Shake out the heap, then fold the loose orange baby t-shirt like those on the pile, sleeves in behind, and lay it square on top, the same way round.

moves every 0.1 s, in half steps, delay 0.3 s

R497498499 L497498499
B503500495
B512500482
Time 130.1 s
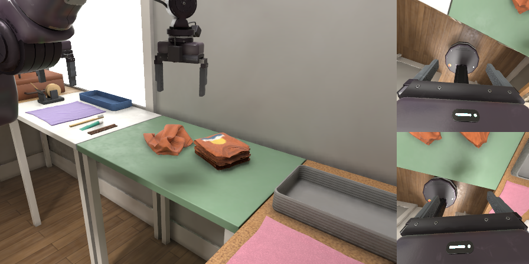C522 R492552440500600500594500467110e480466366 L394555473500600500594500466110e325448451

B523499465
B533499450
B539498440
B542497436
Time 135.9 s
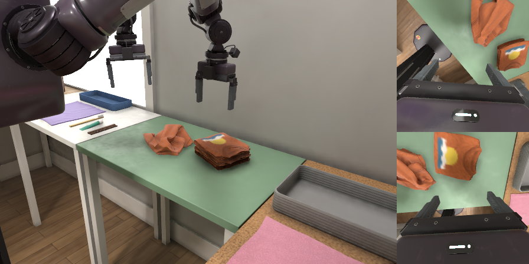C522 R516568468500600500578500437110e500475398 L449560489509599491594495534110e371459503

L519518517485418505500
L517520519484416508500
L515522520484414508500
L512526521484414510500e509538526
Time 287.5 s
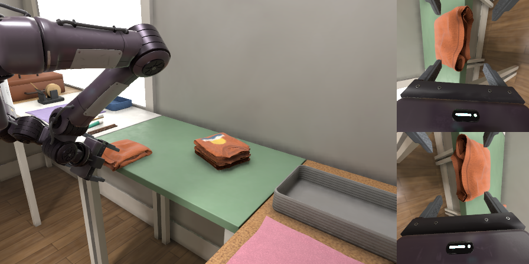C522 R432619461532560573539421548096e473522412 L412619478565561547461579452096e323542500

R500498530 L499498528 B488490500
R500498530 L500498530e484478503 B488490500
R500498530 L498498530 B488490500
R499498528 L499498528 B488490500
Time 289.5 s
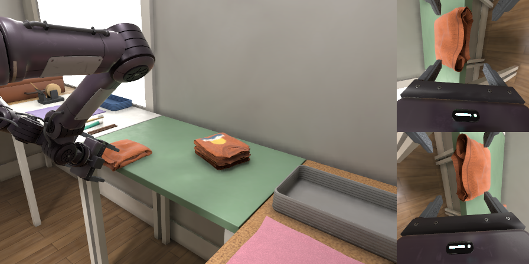C522 R432619461532560573539421548096e468521395 L412619477565561546461579452096e311532477

hold
hold
hold
R499500496504496501480 L501500496504496501480
R498500494506494500500 L501500496507492502500e515520499
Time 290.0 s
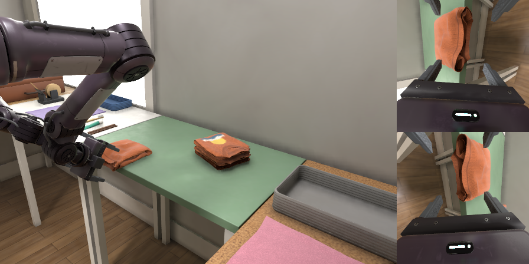C522 R432619461532560573539421548096e468521395 L412619477565561546461579452096e311532477

R498500494509492501500 L501500496509490501500
R498502494510488503500e479470518 L501502496511488500500e526534495
R494508496510486503500e507496495 L501502497513486502500e527542493
R498504494511488500500e541532466 L501502496513486502500e531544491
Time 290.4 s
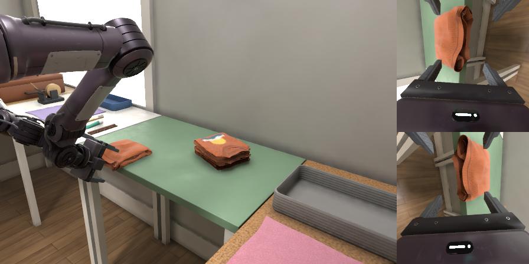C522 R432620460529557577537419546084e465517397 L412619477562559552463580453083e313535477

R504500494513490500500e559562443 L502500495513486502500e535540492
R507498495513490500500e553572439 L503500497513488502500e538540489
R508498497513488500500e533562450 L501500497513488502500e540540488
R504498499513486502500e520550461 L499502498513484502500e549546483
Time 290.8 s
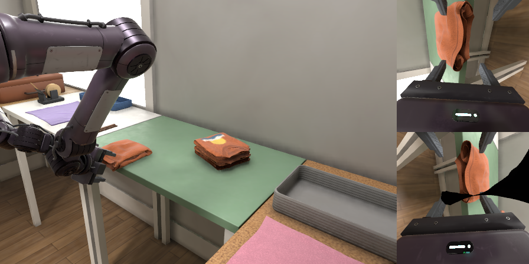C522 R431621460521552583534417543076e472523391 L412620477555555563466584457076e320544476

R502500499513486502500e512542468 L500502500513484502500e553548477
R504500501511490500500e507530478 L503500501511488500500
R504500501508492499500 L505500502506490500500
R503498501506494500500e504510492 L514500491504494499500e503542471
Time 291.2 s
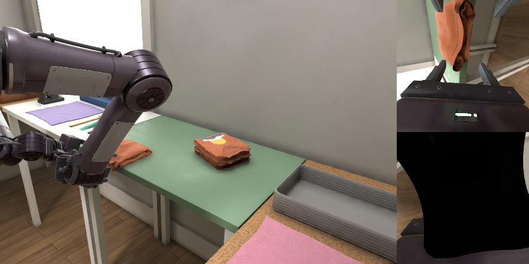C522 R432621460513544589531413539076e477534382 L413621477547549573469587462076e330553472

R501498504506494500500 L518498485503496497500e459576442
R503500503504494501500e505508490 L501498504506492500500e432586422
R505500507504492501500 L491498522510490503500e454564436
R510500511506492500500e507510485 L500498523510490503500e492538460
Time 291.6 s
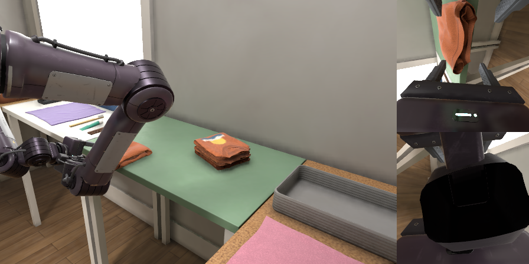C522 R433621461509540591529411536076e478536380 L416621476544547577471588463076e330564465

R517500519e509514478 L514500521506494500500e506522475
R521502522e508514476 L518500521e498512484
R512500515e505510485 L511500513e497506492
L503498503
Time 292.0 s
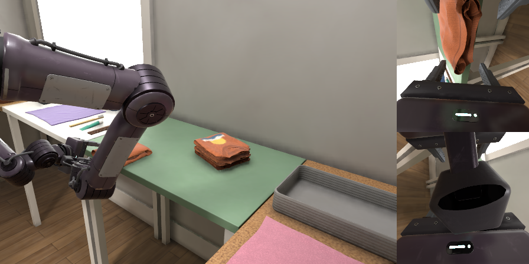C522 R436621464504537593528410534076e480539377 L416621481538543582472590466076e325574454

hold
hold
R501498497500500500488 L499498498500500500488
R502498499500500500476e502508489 L499496496500500500476e495506491
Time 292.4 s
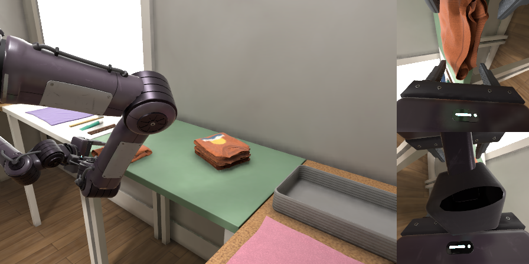C522 R437621466504537593528410534076e480540375 L417621483538542582472590466076e325574453

Re503512484 L496496495e493510486
R499498498 Le493508487
L499498496
hold
hold
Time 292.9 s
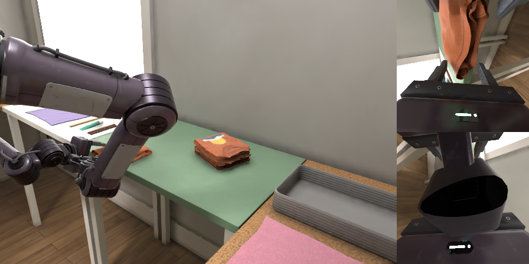C522 R438621466504537593528410534071e481541373 L417621482538543582472590466056e323576451

R499500498502500499490 L499498498500500500490
Le497504492
L497498499
L497500497
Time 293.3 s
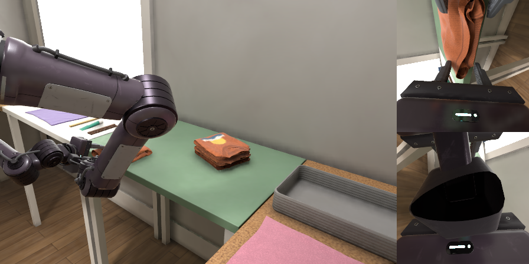C522 R437621466504537593528410534045e481541373 L417621482538543582472590466045e323576451

hold
hold
hold
hold
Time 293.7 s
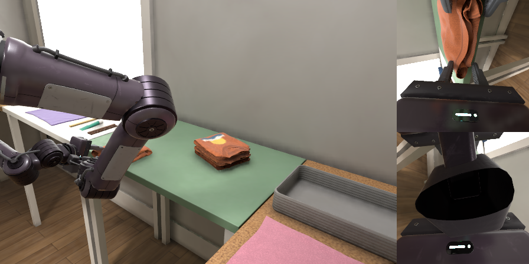C522 R437621466504536593528410534042e481542373 L417621482538543582472590466042e322576450

hold
hold
hold
hold
hold
hold
hold
hold
L499498498
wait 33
R499498498500500500490 L499498498500500500490
L500498500e499506490
Le498508488
hold
hold
R499498498500500500497
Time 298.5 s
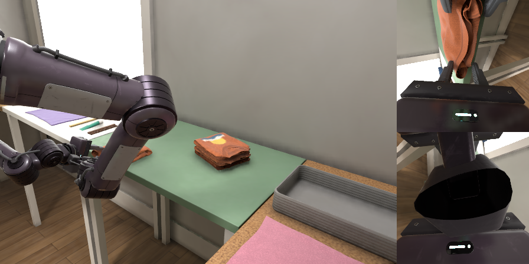C522 R437621466504536593528410534042e481541373 L417621482538543582472590466042e322577449

hold
hold
R497498499500500500490e503506490 L499498498500500500490
Re504510486 L502498499e499506490
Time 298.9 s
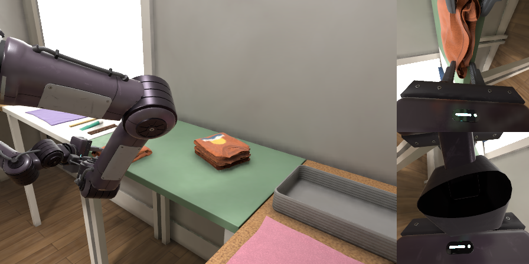C522 R437621466504536593528410534031e481541373 L417621482538543582472590466032e322577449

R499500498500500500490 L503498501500500500490e498508488
R501500497500500500490 L500500500500500500490
R499500498500500500503
hold
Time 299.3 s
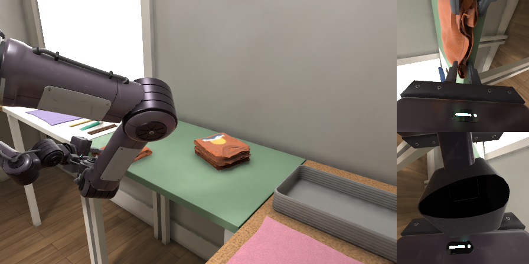C522 R437621466504536593528410534014e481543371 L417621482538543582472590466015e321578447

R499498498500500500494 L500498500500500500494
R500498500500500500494e502508489 L500498500500500500494
R500498500500500500493e502510487 L502498499502500499494
R499498498500500500493 L502498499
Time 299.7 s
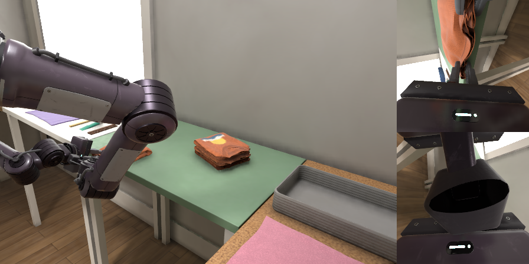C522 R437621466504536593528410534014e481543371 L417621483538543582472590466012e321578447

R499498498500500500493 L500498500500500500500
R499500498
hold
hold
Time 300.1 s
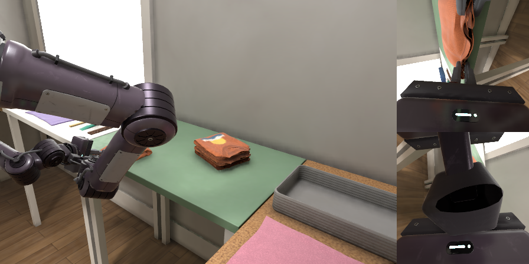C522 R438621466504537593528410534006e482544369 L418621483538542582472590466007e321578447

hold
L499500498
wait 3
R499496498 L499496498
R499486498e500490500 L499488498e502490499
R499474498e498476501 L499474498e502476499
R497464499e499464503 L499462498e503464501
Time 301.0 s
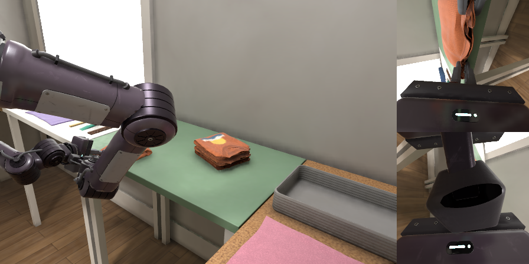C522 R438621466504537593528410534006e482544369 L418621483538543582472590466007e321578447

R497454499e500458500 L499454498e503460501
R499448498e503454497 L499448498e501458502
R499450498e504454499 L497450499e501458502
R499456498e500458500 L497454499e501460502
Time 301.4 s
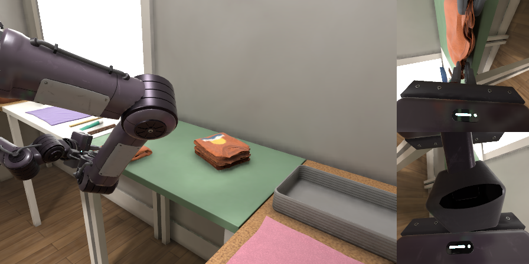C522 R437615466504537593528410534006e482537369 L418615483538543582472590466007e321571447

R500460500e498462501 L499460498e502460499
R500458500e500460500 L499458498e503458501
R497458499e498460501 L499458498e503460501
R499458498e498460501 L499458498e502460499
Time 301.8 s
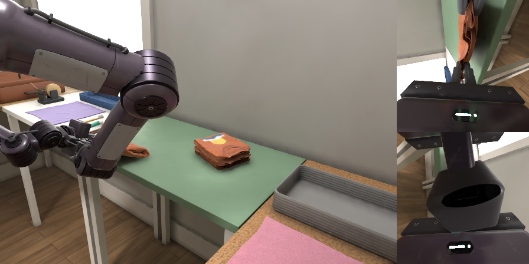C522 R438605466504537593528410534006e482527369 L418605483538543582472590466007e321562448

R499456498e500458500 L499456498e502458499
R499456498e498458501 L499456498e503458501
R497458499e499460503 L499458498e503458501
R499460498e498460501 L497458499e502460499
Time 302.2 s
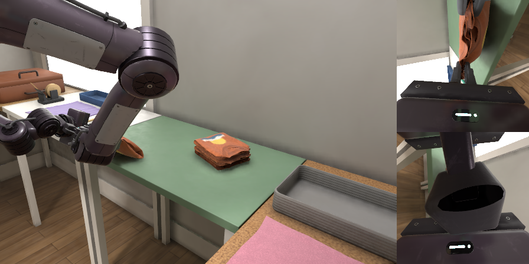C522 R438596466504537593528410534006e482518369 L418596483538543582472590466007e321553448

R499460498e500460500 L497458499e502460499
R499460496e500460500 L499460498e503460501
R499462496e498462501 L499464498e502460499
R499472498e495470504 L499474498e503464497
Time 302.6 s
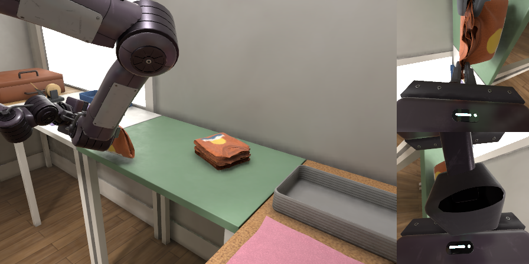C522 R438587466504537593528410534006e482509369 L418587483538543582472590466007e321544448

Re495484504 L499486498e504480499
R497496499
hold
hold
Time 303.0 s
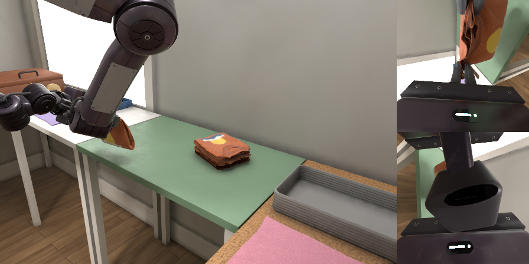C522 R438580466504537593528410534006e482503370 L418580483538543582472590466007e321537447

hold
hold
hold
hold
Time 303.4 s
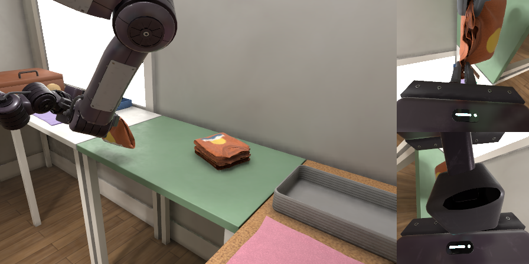C522 R438580466504537593528410534006e482503370 L418580483538543582472590466007e321537447

hold
hold
hold
hold
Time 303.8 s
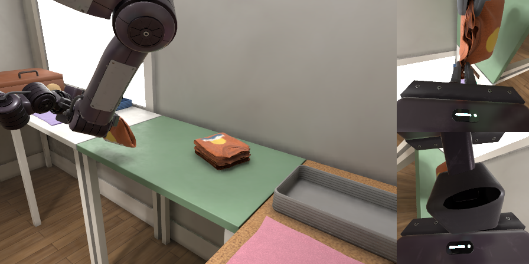C522 R438580466504537593528410534006e482503370 L418580483538543582472590466007e321537447

hold
hold
Le510492516
Le515484524
